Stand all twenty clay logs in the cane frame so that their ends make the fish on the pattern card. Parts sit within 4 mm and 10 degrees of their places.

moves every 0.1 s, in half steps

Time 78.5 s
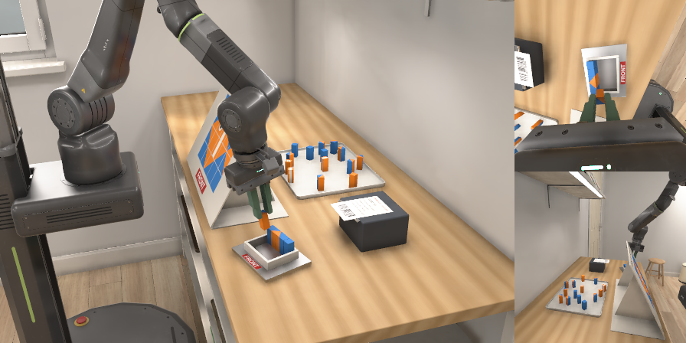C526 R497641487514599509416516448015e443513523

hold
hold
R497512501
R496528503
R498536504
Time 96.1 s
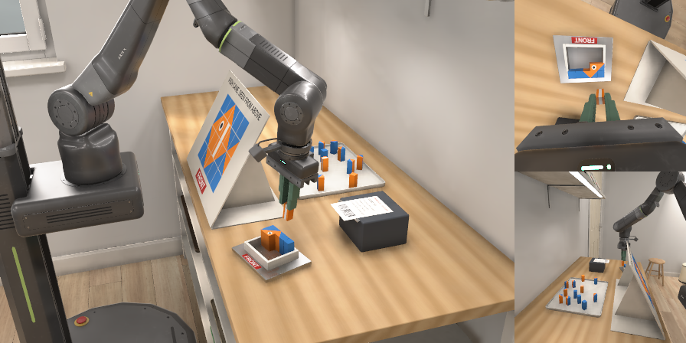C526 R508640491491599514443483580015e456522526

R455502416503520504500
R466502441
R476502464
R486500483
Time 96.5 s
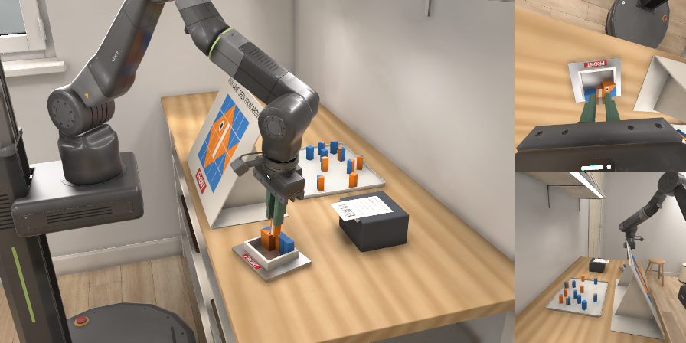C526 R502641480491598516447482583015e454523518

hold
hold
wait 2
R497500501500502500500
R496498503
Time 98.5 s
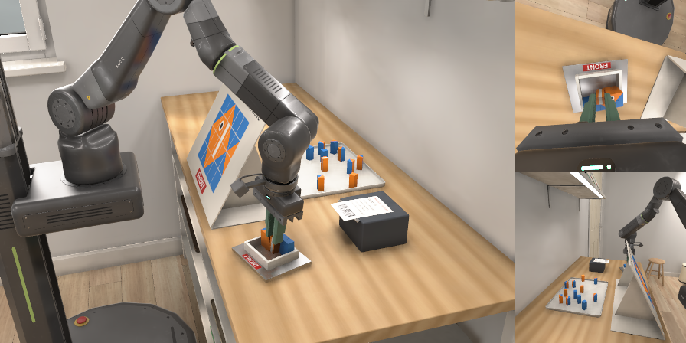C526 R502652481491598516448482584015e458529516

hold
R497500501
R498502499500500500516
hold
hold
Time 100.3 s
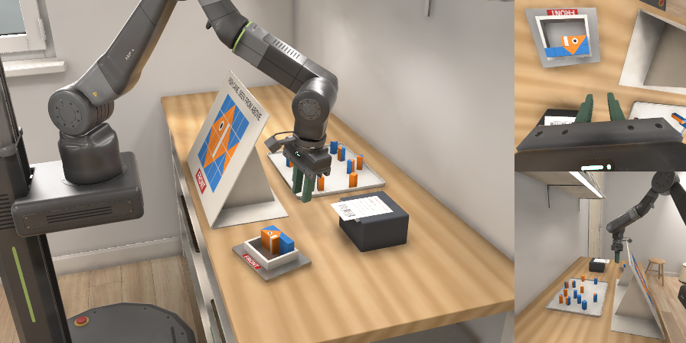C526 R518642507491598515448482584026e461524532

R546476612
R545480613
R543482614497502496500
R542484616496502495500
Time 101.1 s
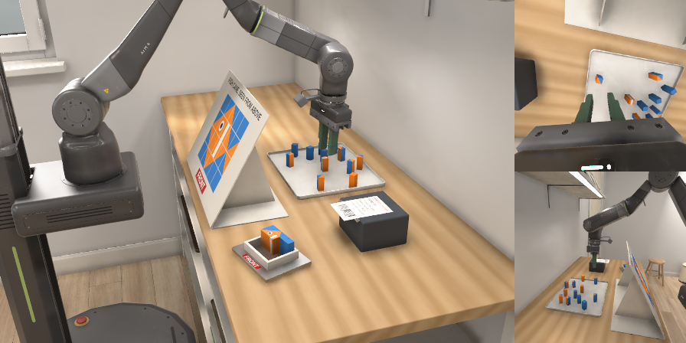C526 R539636560496600508451491587026e464525560

R537508616492504493500
R535516615491506495500
R536524613491506495500
R536530610494504494500
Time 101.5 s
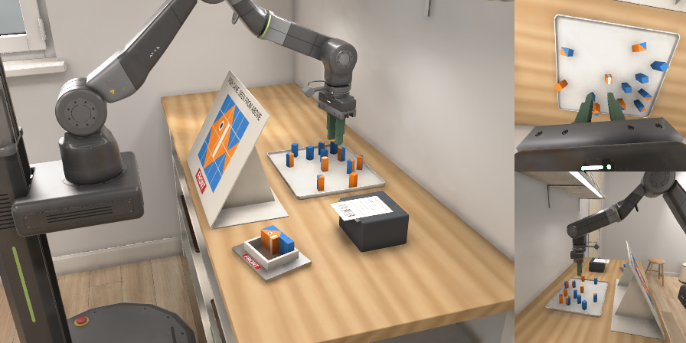C526 R547641585499600501454498589026e468532576

R532532597497502496500
R525530580
R518524555
R510514535
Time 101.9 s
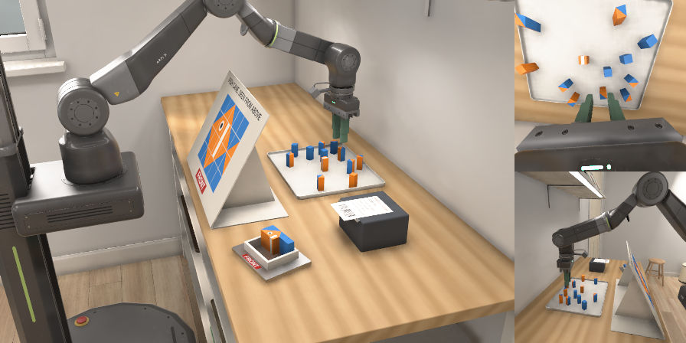C526 R552647600500600500455500589026e472542586

R505506516
hold
hold
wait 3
R499498497
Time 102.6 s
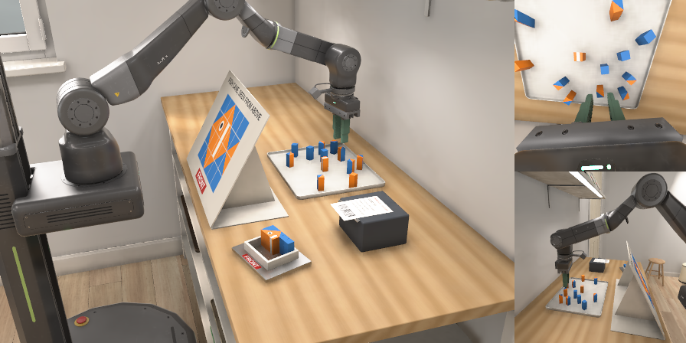C526 R553648602500600501455499589026e472544587

hold
R499498497
hold
hold
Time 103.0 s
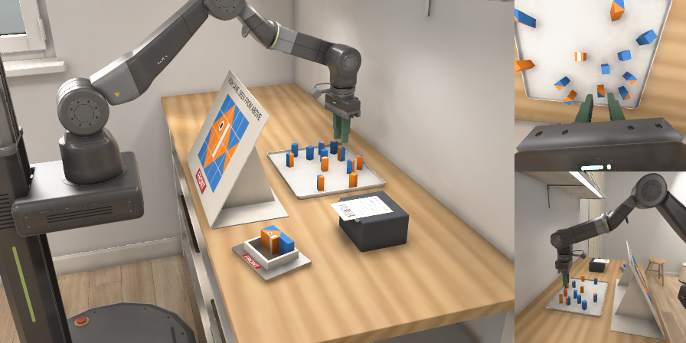C526 R553647601500600501455499589026e473544587

R497514501
R497528501
R497530501
R498522499
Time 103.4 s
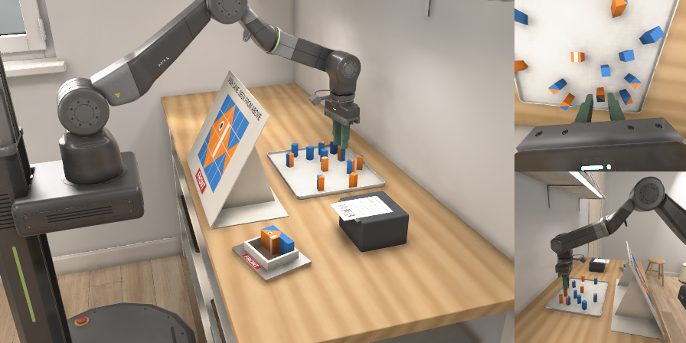C526 R553653602500600501455499589026e474546588

R498512499
R498506499
hold
hold
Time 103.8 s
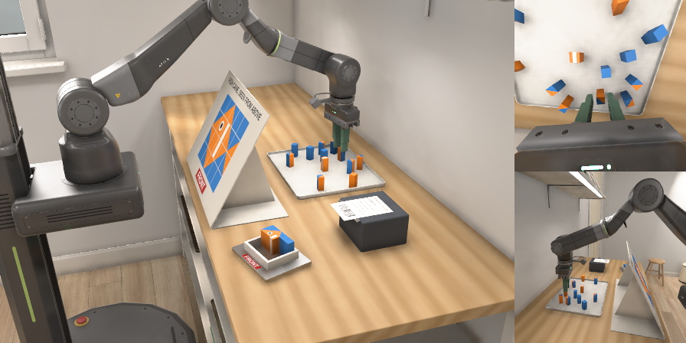C526 R553654602500600501455499589026e474547588

R498498499498500499487
hold
hold
hold
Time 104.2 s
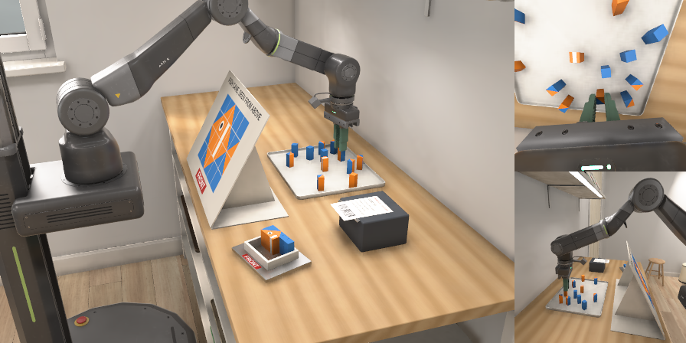C526 R553654602501600500455500589015e474547588

hold
hold
R498476499502500501497
R497456494
R489444469502498501500
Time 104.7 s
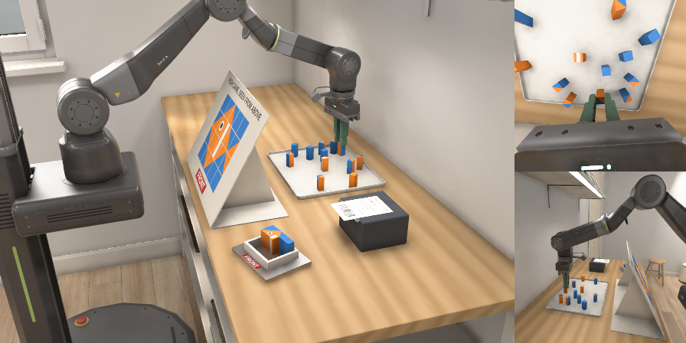C526 R552648600500600501455499589015e473544587

R480450441504498502500
R470464409507496504500
R462480386509496505500
R459488378509496505500
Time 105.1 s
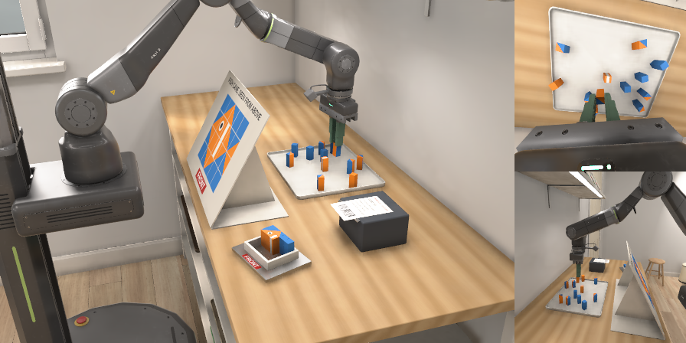C526 R547642583498600505453494588015e469534576

R458490380509496505500
R456490380511494506500
R454492379510494507500
R453492381508496507500
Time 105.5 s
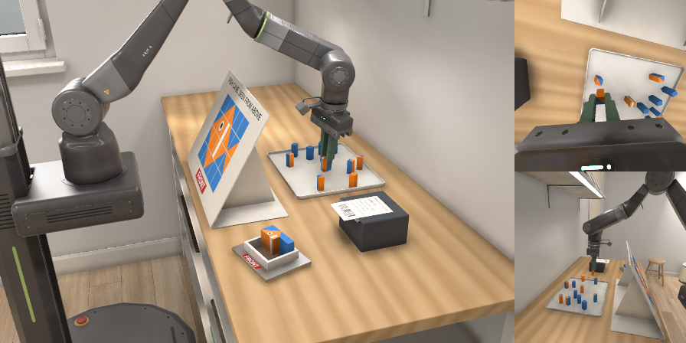C526 R537640553493599514449485585015e467528559

R453494381506496506500
R452494383505496503500
R450494382504498502500
R449496381
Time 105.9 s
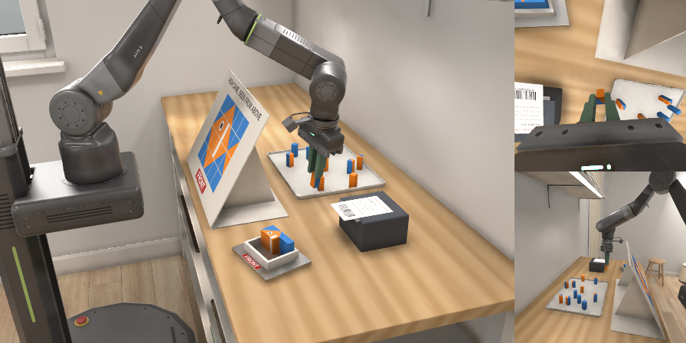C526 R526639527491598517448480583015e464525545

R449496381499500502500
R449498381
R448500383
R447502385
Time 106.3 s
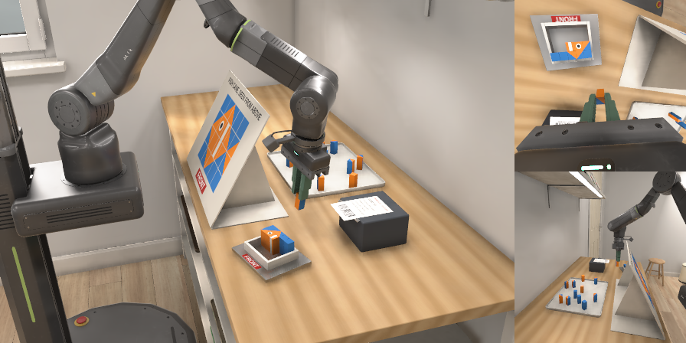C526 R515640501490598517448480583015e460524531

R446502386
R452504396
R457504411
R468502437
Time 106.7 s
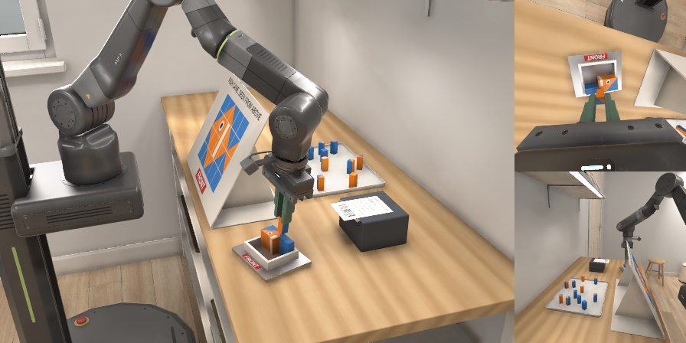C526 R506641480490598517448480583015e456525518

R478500461
R489500483
hold
hold
hold
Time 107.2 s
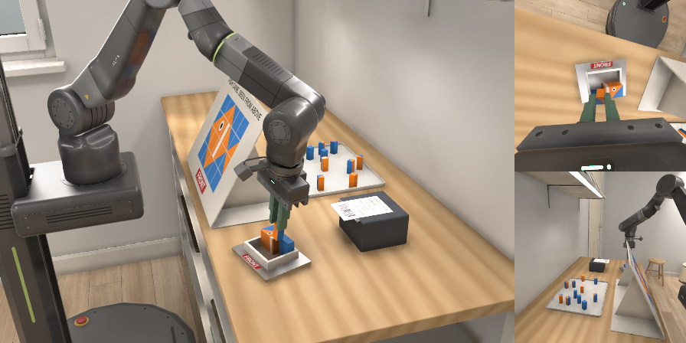C526 R504641476490598517448480583015e455526515

hold
hold
R498498504
hold
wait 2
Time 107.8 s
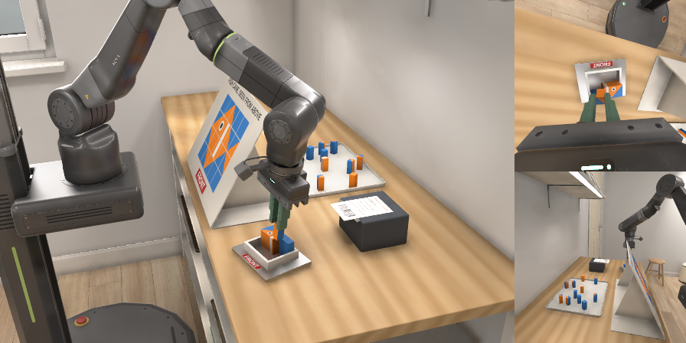C526 R504641476490598517448480583015e455526515

R497512501
R497528501
R498536504
R498534504
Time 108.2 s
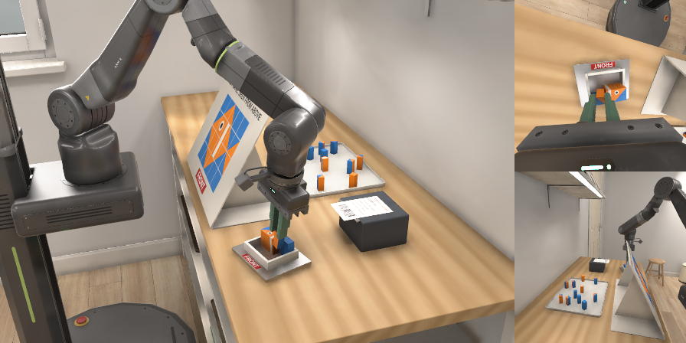C526 R504647477490598517448480583015e457528514

R497532505
R500526504499498497500
R500514504
R498504504500500500500
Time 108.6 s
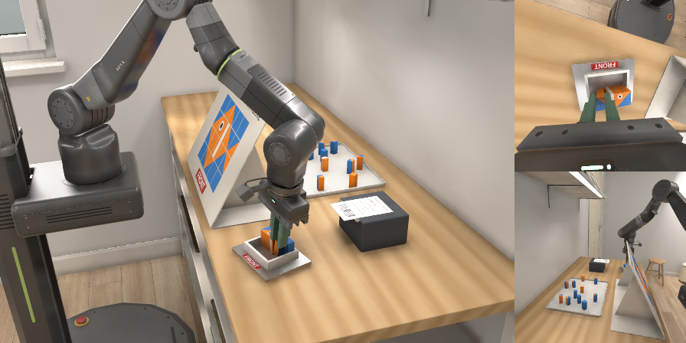C526 R504652477490598517447481583015e459531513

hold
R497498501
hold
R498500499
R498502499500500500516
hold
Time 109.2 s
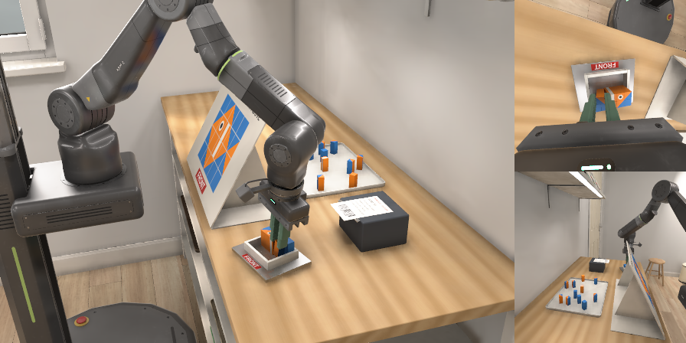C526 R504653477490598517448480583015e460531513

hold
hold
hold
hold
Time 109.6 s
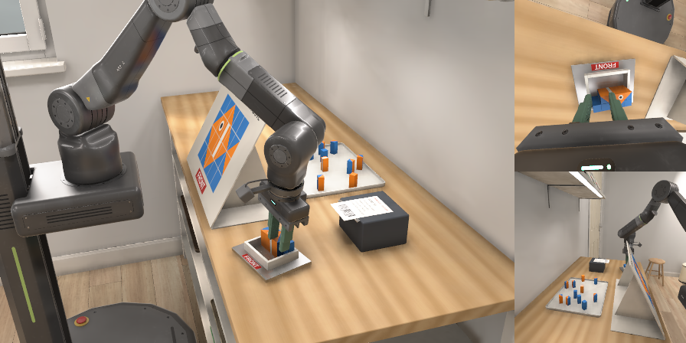C526 R504653477490598517448480583031e460532513

hold
hold
R499484506
R503470520500500500495
R512472557
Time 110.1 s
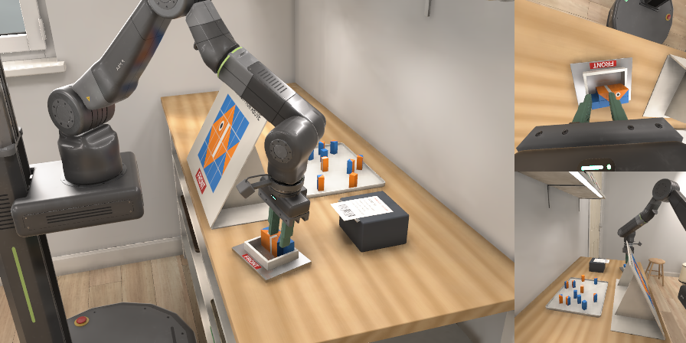C526 R505650479490598517448480583031e459530515

R523484597
R531492619
R536492622
R541492620499496497500
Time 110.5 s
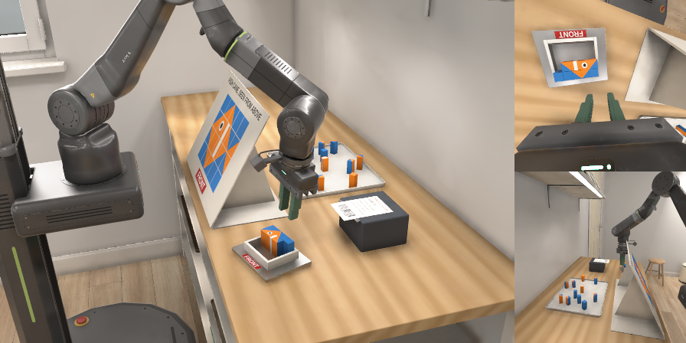C526 R511647502490598517448481583026e461525528

R545494618499492497500
R551496616499486497500
R554498614497478496500
R557498613496472495500
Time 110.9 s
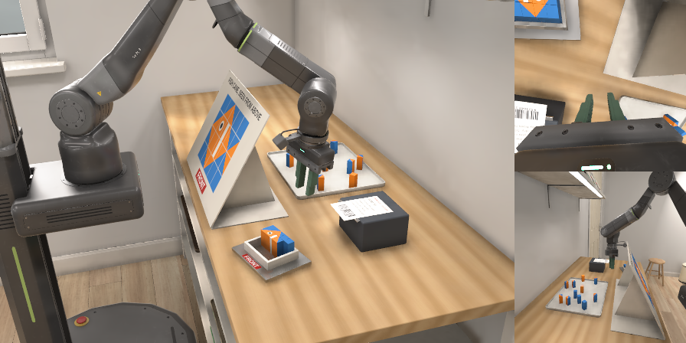C526 R523647527490599514439483577026e464526543

R559498609494470494500
R562500609495468493500
R567500607495464493500
R571500604495464493500
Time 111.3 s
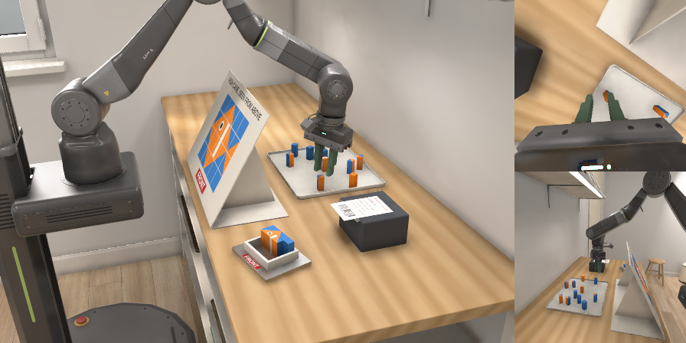C526 R537647551492599507421489560026e470531559

R573500604496466491500
R574500602496466491500
R575500597496468491500
R570500588498472492500
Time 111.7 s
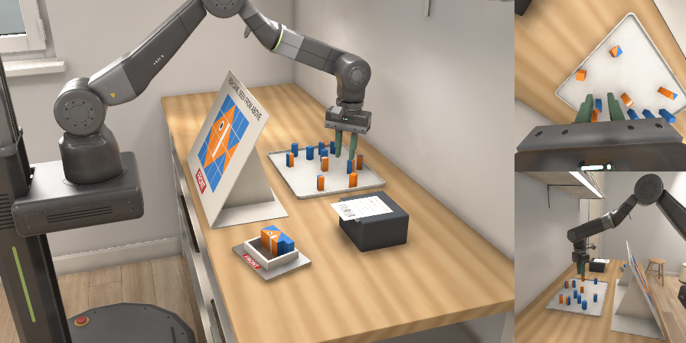C526 R553647573496600501408496538026e475541572

R560498574499478493500
R545498552500484496500
R528498533500490496500
R513500514
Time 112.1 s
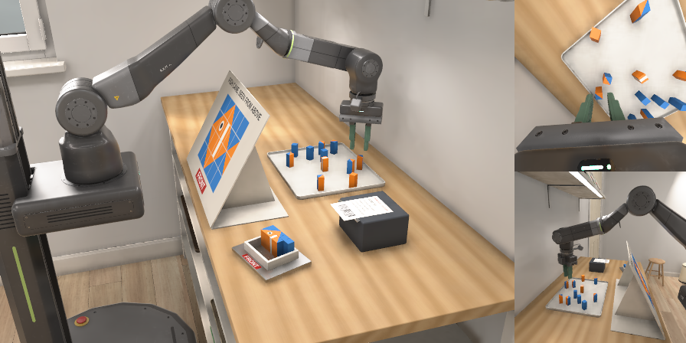C526 R564647585500600500403499526026e479550579

hold
hold
R497498501
R497500501
R498514499
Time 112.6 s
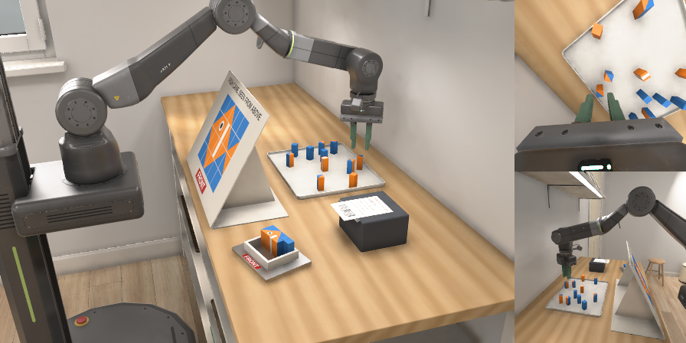C526 R564648586500600500403500526026e479551579

R498528499
R498530499
R498520499
R498512499
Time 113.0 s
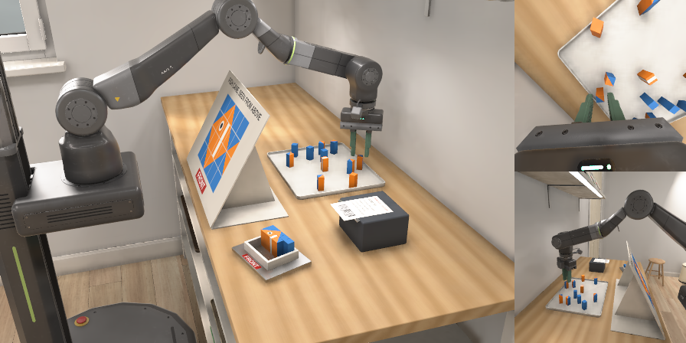C526 R564653586500600500403500526026e481554579

hold
hold
R498498499500502500487
hold
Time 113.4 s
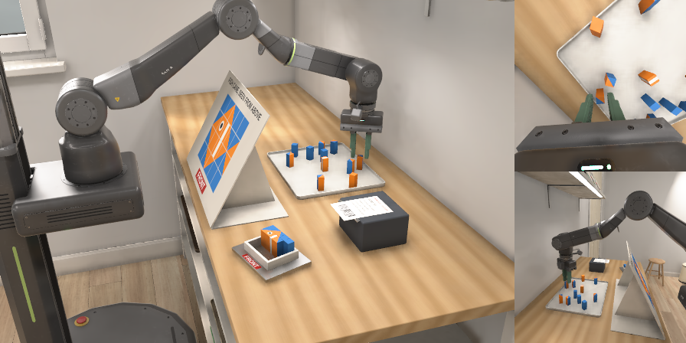C526 R564654586500600500404500526026e481554579

hold
hold
hold
hold
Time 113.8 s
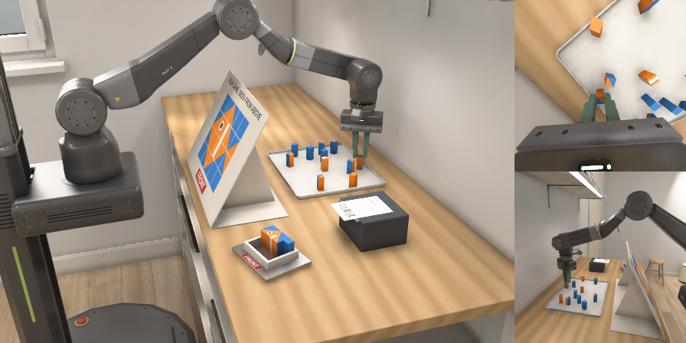C526 R564654586500600500404500527015e481554579

R497498501500500500497
R497496501
R498480499500498500500
R496460495
R485448478501494498500
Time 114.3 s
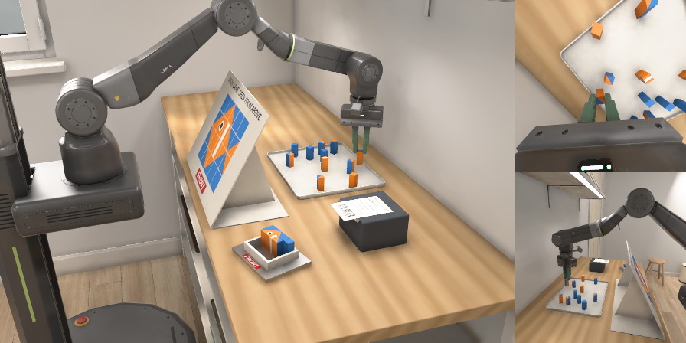C526 R564649585500600501403500525015e480552579

R468448455499490497500
R450462425499484497500
R437480407500480496500
R433492397500476496500
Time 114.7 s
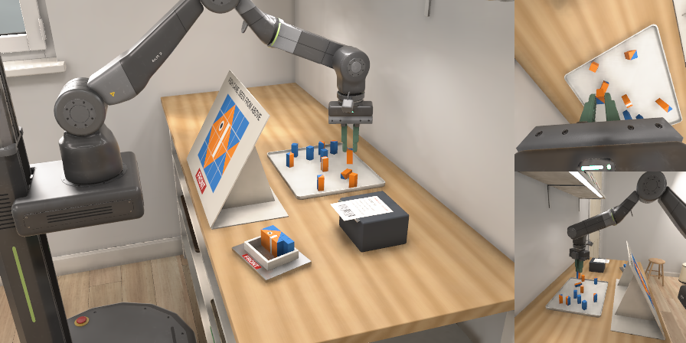C526 R553642568503600501401503512015e473537571

R431494397498472495500
R434494396498468495500
R434494396498466495500
R434496396499466493500
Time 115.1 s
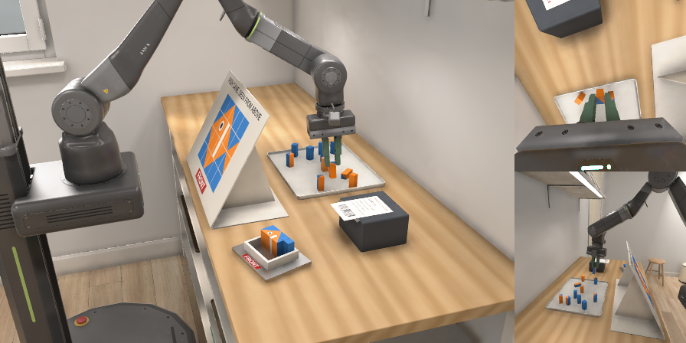C526 R538642545507600502401508488015e464525559

R436496395501466494500
R439496394501468494500
R439496394501468494500
R442496393500470496500
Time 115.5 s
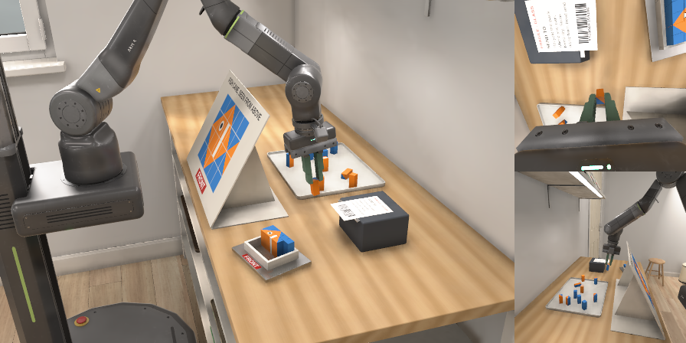C526 R525641522512599505407513465015e457519545

R443498392500472496500
R445498392502476496500
R446496391502480496500
R451498389499486497500
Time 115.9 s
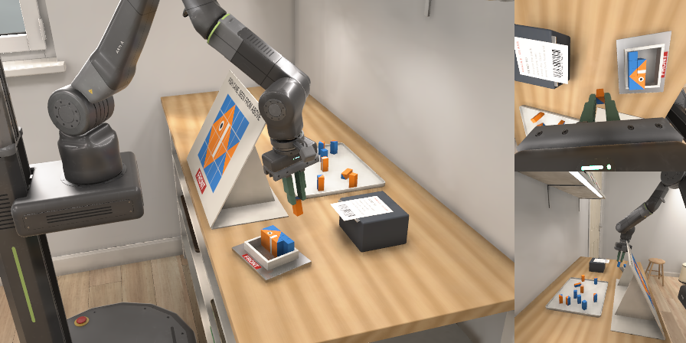C526 R514641498514599509415516450015e452517531

R453498390498492499500
R459498400500496500500
R466498416
R476498439
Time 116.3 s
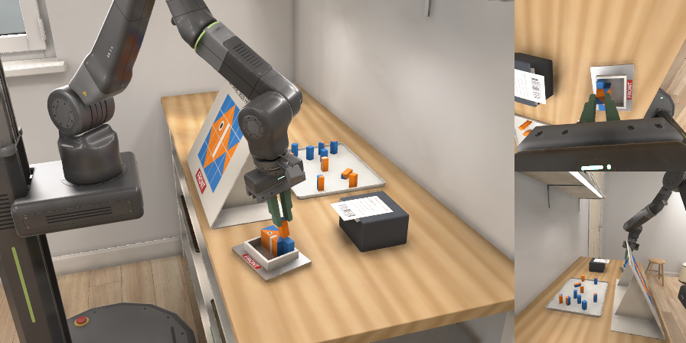C526 R506641477514599510416517448015e449519519

R484498462
R493498483
R497498496
hold
hold
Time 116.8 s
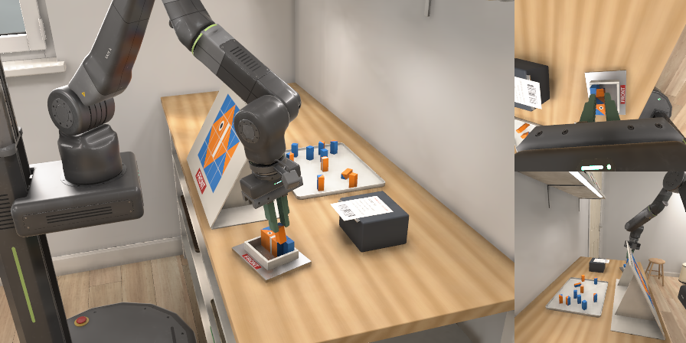C526 R505641473513599509416516448015e448520516

R499512502498500499500
R498524504499500497500
R498528504
R497524501
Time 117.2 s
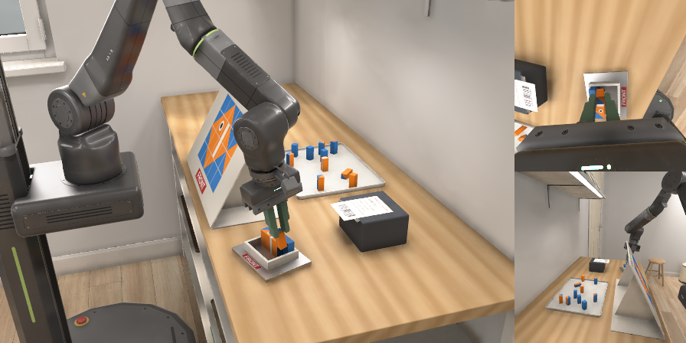C526 R505645474515599509417517448015e450521515

R499524502
R499524502
R501522503
R501516503
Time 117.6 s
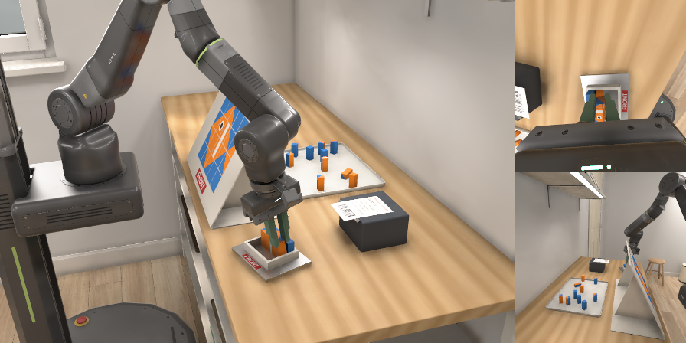C526 R505651474514599509417517448015e453524514

R501508503
hold
hold
hold
R497500501
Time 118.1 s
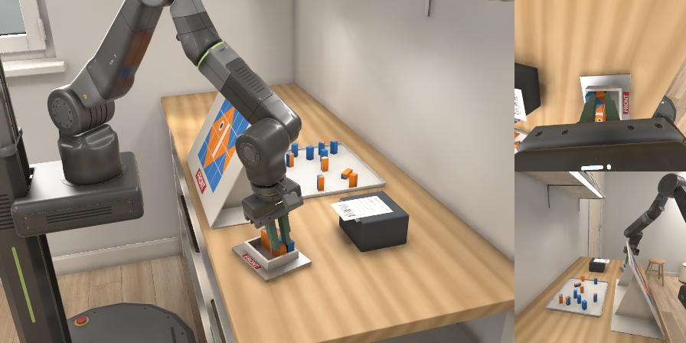C526 R506652474514599509417517448015e453525514

R496502500500500500516
hold
hold
hold
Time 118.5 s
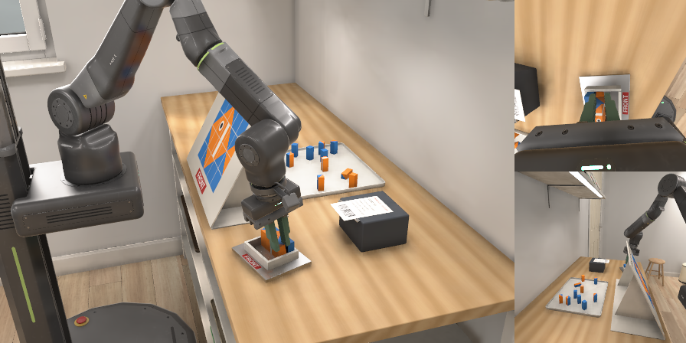C526 R505653474514599509417517448015e453525513

hold
hold
hold
hold
R500482504
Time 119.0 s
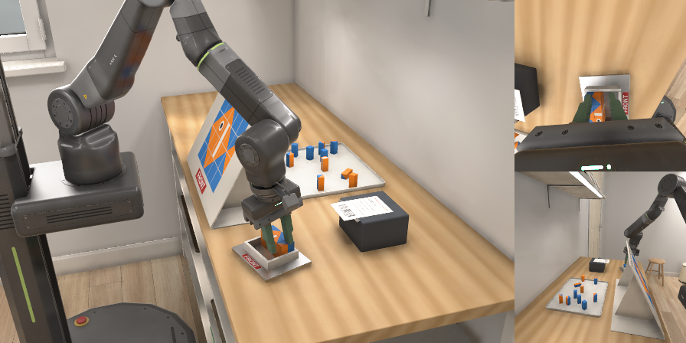C526 R505653474514599509417517448031e453525513

R503466515500502500495
R519460549498508499500
R533466582499514502500
R543468601498518504500
